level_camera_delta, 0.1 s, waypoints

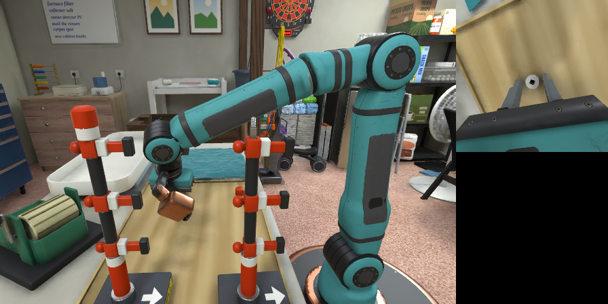R -152 389 618, 3 95 32, 99 0 -10, 40. Camera 417, 0 35 94, 100 1 0

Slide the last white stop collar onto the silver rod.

R500500500500500499480
